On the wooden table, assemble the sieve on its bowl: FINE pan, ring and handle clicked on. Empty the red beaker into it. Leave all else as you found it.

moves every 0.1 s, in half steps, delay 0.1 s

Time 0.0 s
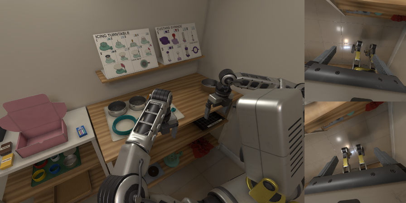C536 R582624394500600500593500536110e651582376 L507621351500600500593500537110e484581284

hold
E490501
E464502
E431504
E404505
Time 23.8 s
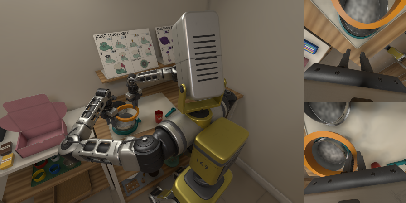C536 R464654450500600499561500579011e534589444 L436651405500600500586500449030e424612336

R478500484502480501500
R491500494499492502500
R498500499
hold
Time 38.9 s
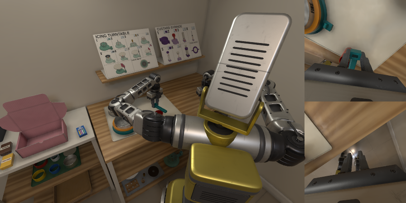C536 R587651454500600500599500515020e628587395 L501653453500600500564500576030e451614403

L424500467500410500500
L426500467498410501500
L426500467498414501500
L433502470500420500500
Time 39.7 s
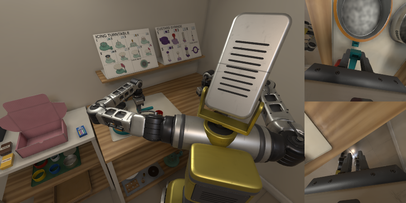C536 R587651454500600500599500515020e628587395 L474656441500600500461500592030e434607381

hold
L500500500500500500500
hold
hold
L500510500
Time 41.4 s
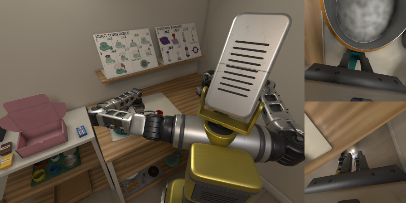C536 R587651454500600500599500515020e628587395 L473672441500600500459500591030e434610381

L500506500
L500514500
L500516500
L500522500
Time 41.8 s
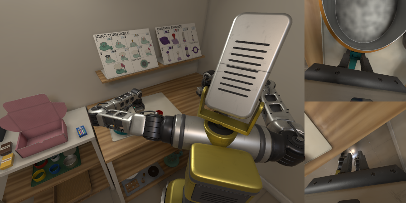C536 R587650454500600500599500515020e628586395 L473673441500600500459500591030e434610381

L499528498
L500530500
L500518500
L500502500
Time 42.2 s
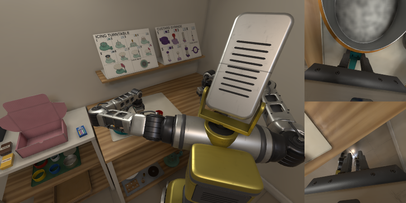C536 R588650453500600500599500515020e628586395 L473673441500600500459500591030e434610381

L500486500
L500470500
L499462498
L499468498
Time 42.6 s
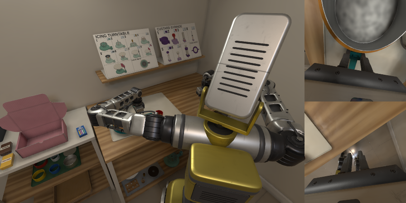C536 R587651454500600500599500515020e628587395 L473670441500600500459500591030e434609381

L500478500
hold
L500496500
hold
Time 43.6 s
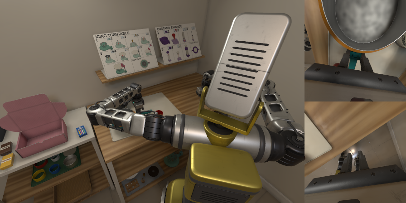C536 R587651454500600500599500515020e628587395 L473660441500600501459500591030e433607381

L500436500
L500456500e500490503
L500476500
hold
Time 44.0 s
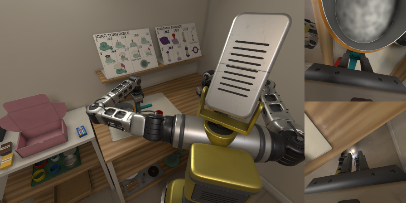C536 R587651454500600500599500515020e628586395 L473648441500600500459500591030e434605382

hold
hold
hold
B503500493
B509500482
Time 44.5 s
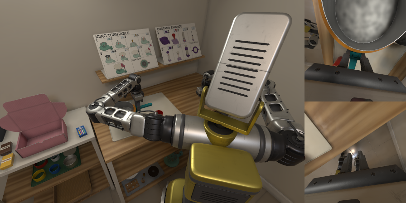C536 R587651454500600500599500515020e628586395 L473648441500600500459500591030e434605382

B516500468
R504502502 B521499456
L503500500 B526498445
L503498500 B530498437
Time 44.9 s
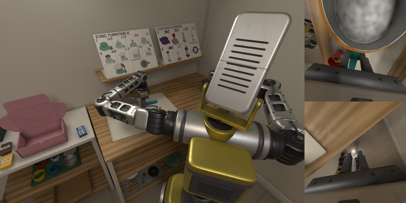C536 R600651456500600500600500506020e635586393 L485648453500600500467500594030e441605397

R503500500 B534498430
B536498425
B537498423
L503498500 B536497424
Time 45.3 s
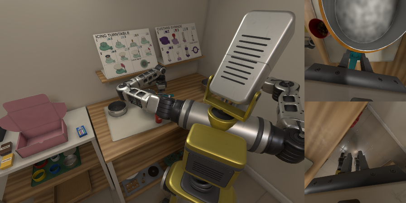C536 R631651457500600500599500486020e652586388 L517648477500600500487500599030e463605432

B535497427
B532498432
L498498499 B529498439
R498500499 L496498500 B524499448
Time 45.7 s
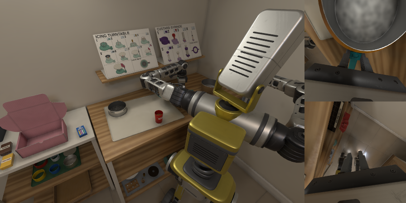C536 R666651449500600500593500463020e672586376 L562648497500600500511500599030e501605468

L496498499 B519499459
B513500472
R497498501 L496498499 B507500485
R495498503 L496498501
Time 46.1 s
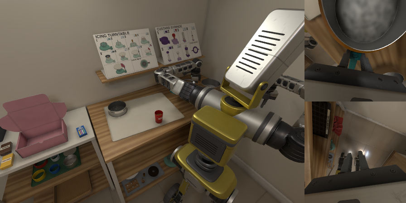C536 R682651443500600500588500452020e678586371 L583648502500600500522500598030e516605478

hold
L498498499
hold
hold
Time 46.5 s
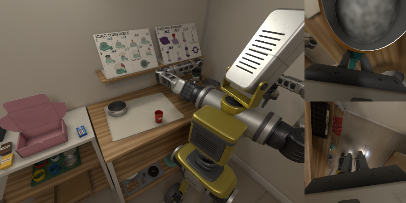C536 R681651443500600500588500452020e678586372 L582648502500600500522500597030e515605478

L510498509500518500500
L522498517500536500500
L530498524499546502500
L532500526501550502500
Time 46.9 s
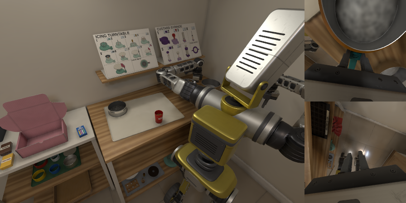C536 R681651443500600500588500452020e678586372 L585648504501600499539500592030e520607480

L534500527502552501500
L534498527502552501500
L534498527499554502500
L534498527499554502500
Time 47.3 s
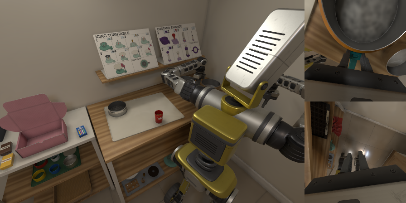C536 R681650443500600500588500452020e678586372 L592648509500600500567500574030e527610482

L534498527502554501500
L534498527502552501500
L534498527502552501500
L534498527502554501500
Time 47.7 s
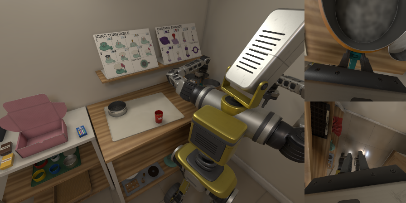C536 R681650443500600500588500452020e678586372 L600648516499600499593501537030e540611485

L534498527502554501500
L534498527500554500500
L534498527501554498500
L534498527502552499500
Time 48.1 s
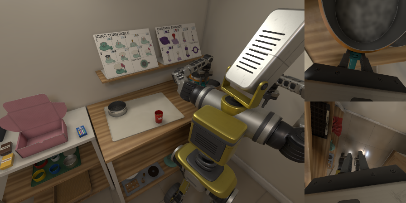C536 R681651443500600500588500452020e678586372 L607648522499600498600501498030e550611485

L534498527502552501500
L534498527502554501500
L534498527502554499500
L532498526502552499500
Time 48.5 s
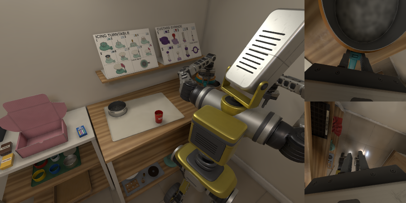C536 R681651443500600500588500452020e678586372 L614648527499600499591501459030e560608485

L529498521502544499500
L522498517502534501500
L512498510502520501500
L505498506
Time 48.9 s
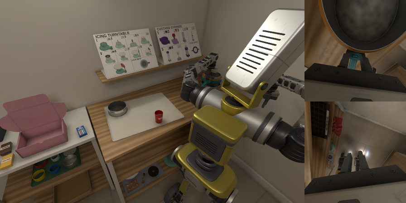C536 R681651443500600500588500452020e678586372 L619648531498600500577501436030e568605484

L501498502501502498500
hold
hold
L500498500502500499500
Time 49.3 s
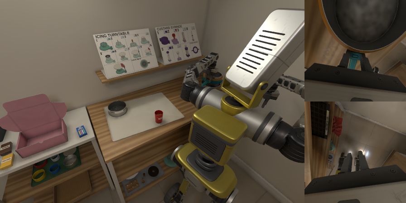C536 R681651443500600500588500452020e678586372 L620648532499600500574501433030e569605483

hold
L500498500501500498500
hold
L500500500
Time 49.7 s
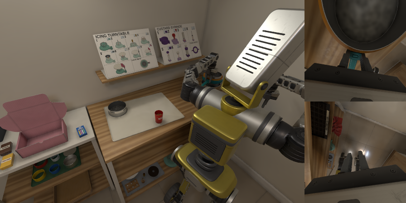C536 R681651443500600500588500452020e678586372 L620648532499600500574501433030e568605483

L499506502496500501500
L500512500491500502500
L501516498489500501500
L501520498492500500500
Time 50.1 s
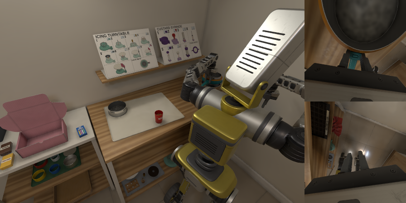C536 R681651443500600500588500452020e678586372 L620649532498600496574499433030e571604483

L500520500
L500518500
L500512506
L503504511
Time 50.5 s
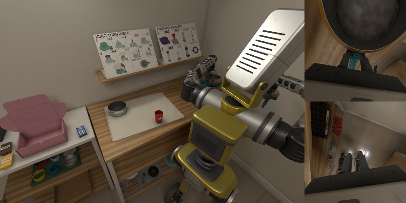C536 R681651443500600500588500452020e678586372 L620654531498600492574496433030e573605482

L503500511
L502500509
L501506504506500500500
L502512501511500499500
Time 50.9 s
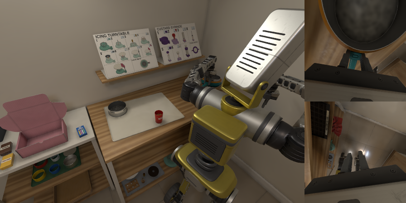C536 R681651443500600500588500452020e678586372 L620655533498600492574496433030e577604481

L499518498511500497500
L499518496509500497500e461520511
Le479508506
L501504498
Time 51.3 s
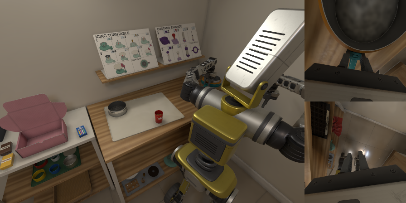C536 R681651443500600500588500452020e678586372 L620658533499600499574500433030e569609483

hold
L500500500
L500500500499500502518
hold
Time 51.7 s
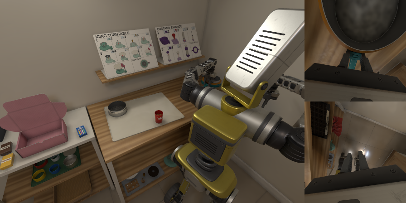C536 R681651443500600500588500452020e678586372 L620659533500600500574500433033e569609483

hold
hold
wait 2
L498472499
L496442499501502498500
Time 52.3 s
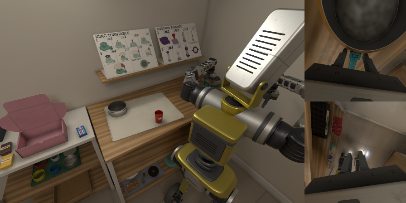C536 R681651443500600500588500452020e678586372 L620659533499600500574501433048e569609483

L484424489503512497500
L469426478506524495504
L450454466507536492500e401500516
L438484456507544490500e379510507
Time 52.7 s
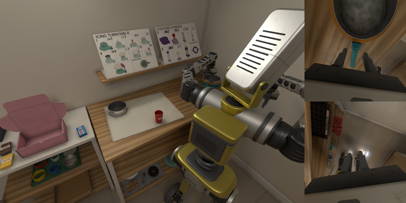C536 R681651443500600500588500452020e678586372 L616643530502600503566501424052e555606486

L428500447506552487503e368510496
L422502441505560483500
L415500435506564481503
L412500430504566480500
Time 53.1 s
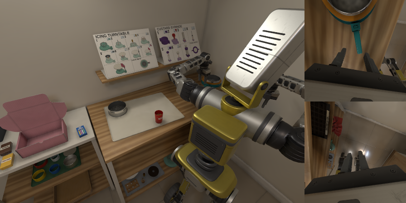C536 R681650443500600500588500452020e678586372 L600643518515599505531501405058e526606482

L413500428499566481503
L413498428498566480500
L413498428496566480503
L411498427494566479500e415434420
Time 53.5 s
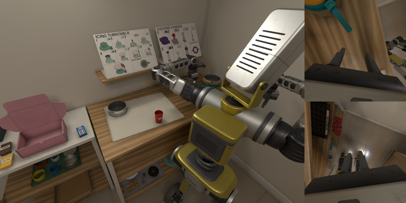C536 R681651443500600500588500452020e678586372 L584642505527596497489500401061e505597472

L409498427491566481503e433450424
L407498426489566482500
L407498426486566483503
L405498426484566485500
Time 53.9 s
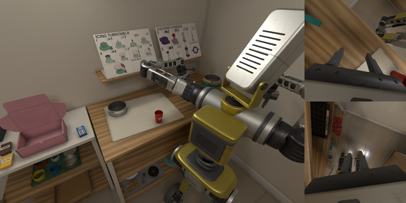C536 R681651443500600500588500452020e678586372 L562642487534590474439500421070e488584453

L403498427483566487503
L403498427483566489500
L401496426482568490503
L398496428481568494500
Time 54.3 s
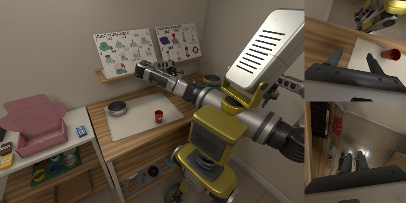C536 R681650443500600500588500452020e678586372 L542641471524583449409500458076e483581443

L396500429480566496503
L397504432479564500500e497472474
L407518441481558501500e503470484
L428544455485546502500
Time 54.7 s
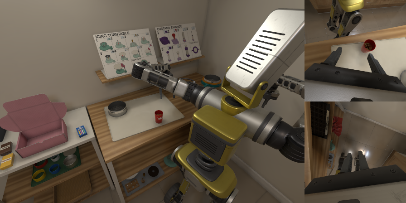C536 R681650443500600500588500452020e678586372 L520642456497574433400500505079e482576438

L452562473491530502500
L477562487495514503500
L493546496
L499524502
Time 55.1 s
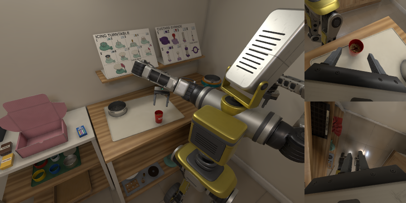C536 R681650443500600500588500452020e678586372 L512652451484569430403500523079e483577440

L501508502
hold
hold
L497516489
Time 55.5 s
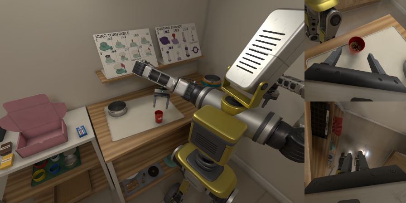C536 R681651443500600500588500452020e678586372 L512655451483569430403500523079e483578442

L494534477
L493542469
L492542464
L491540462
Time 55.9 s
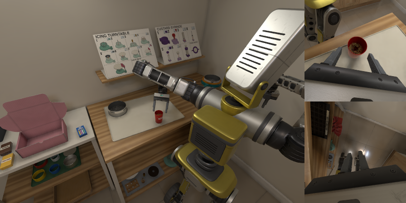C536 R681651443500600500588500452020e678586372 L510662446483569430403500523079e484578442

L491538462
L491534466
L493528473
L496516484
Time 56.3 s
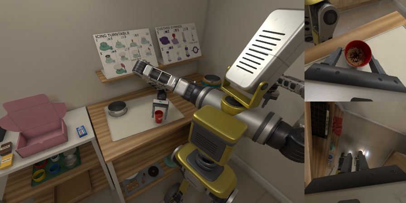C536 R681650443500600500588500452020e678586372 L508670438483569430403500523079e484578443

hold
hold
L500500500500500500475
hold
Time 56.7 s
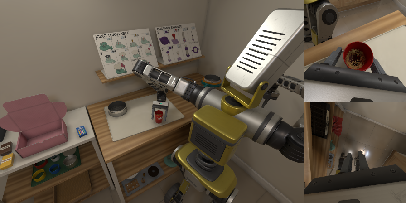C536 R681651443500600500588500452020e678586372 L508672436483569430403500523077e484578443

hold
hold
hold
L501500502500500500497
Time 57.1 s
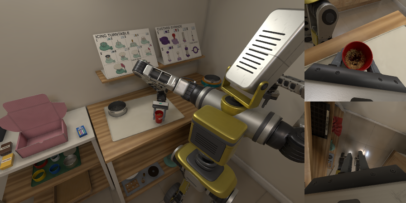C536 R681651443500600500588500452020e678586372 L508672436483569430403500523056e484578443

hold
L500500500
hold
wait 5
L500472500e492490477
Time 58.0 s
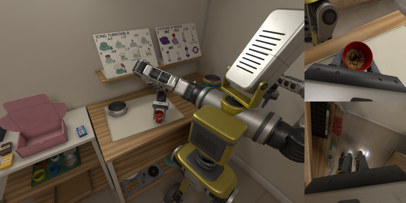C536 R681651443500600500588500452020e678586372 L508672437483569430403500523056e484578443

L504444501e487480459
L519426514500492500500
L537422530498482499500
L560440549498472499500
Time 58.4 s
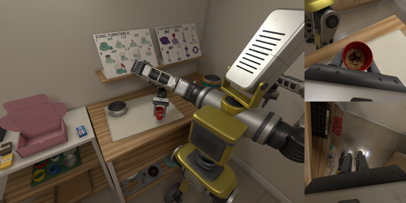C536 R681650443500600500588500452020e678586372 L510662438485570430402500521056e482575437

L577462563498464499500
L586474570498460499500
L587476572500458500500
L588476570500460500500
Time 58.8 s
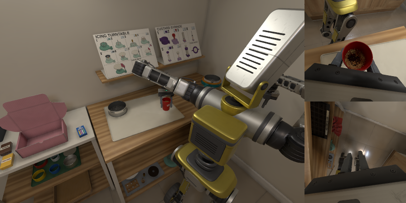C536 R681651443500600500588500452020e678586372 L525652450502569428400500497056e483578442

L587476572500460500500
L587478572500460500500
L584478573500460500500
L584476573500460500500
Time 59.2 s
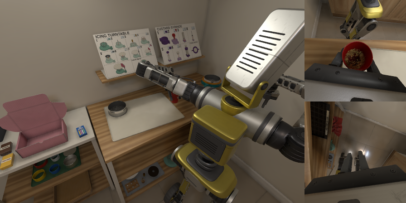C536 R681651443500600500588500452020e678586372 L544647466523569432405500468056e487583451

L586476574500460500500
L586476574501458498500
L584476575501458498500
L582478575500460500500
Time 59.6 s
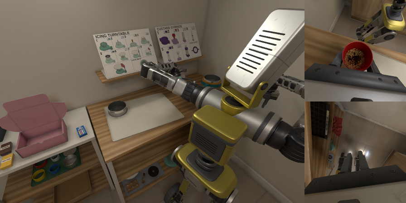C536 R681651443500600500588500452020e678586372 L564641484545569443422500438056e494590462

L584480575500460500500
L583482577502460501500
L583484577502458501500
L583488579502458501500
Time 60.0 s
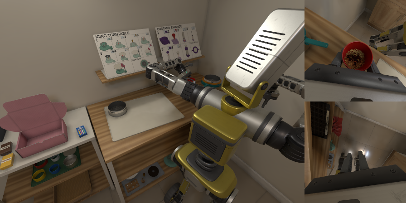C536 R681650443500600500588500452020e678586372 L582637500559569459443500418056e502596470

L585492580500458500500
L585496580500458500500
L583498579502460501500
L580498580502460501500e562518531
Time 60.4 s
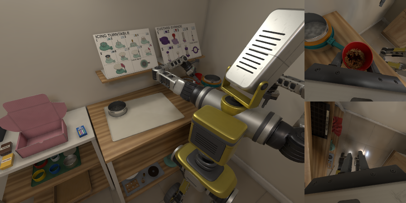C536 R681651443500600500588500452020e678586372 L598635515568569475467499406056e511601476

L580500580502458501500e565514528
L580500580502458501500e568508525
L580502580502458501500
L578502582502458501500
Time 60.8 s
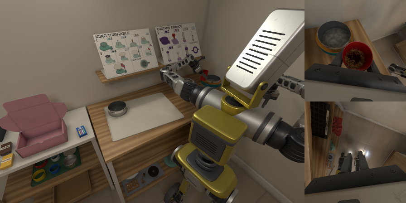C536 R681650443500600500588500452020e678586372 L615635532572569496496499400056e525604482

L575502577502460501500
L559502561504468501500
L539500543504478501500
L520500525502488501500
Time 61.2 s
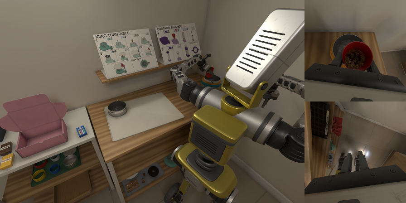C536 R681651443500600500588500452020e678586372 L632635548570569518526499403056e545605486

L507500511
L499500502502498501500
L498500499
hold
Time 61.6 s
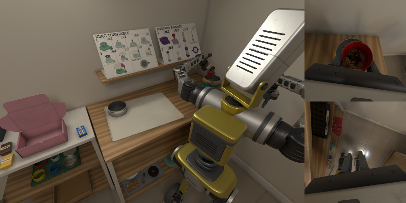C536 R681651443500600500588500452020e678586372 L634635550569569521529500404056e547605486

hold
hold
hold
L498500499497500511500
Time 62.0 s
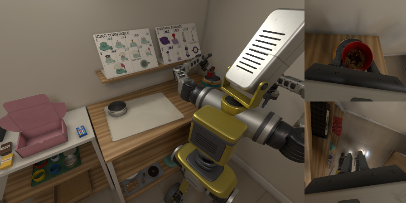C536 R681651443500600500588500452020e678586372 L634635550569569521529500404056e547605486

L494500498493500525500
L493498496488500532500
L489498497487500536500
L490498497490500533500
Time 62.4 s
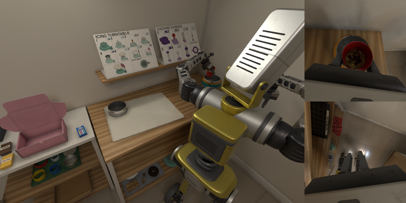C536 R681651443500600500588500452020e678586372 L632635550556582516529499404056e558599486

L493498496493500525500
L497498497496500513500
hold
hold
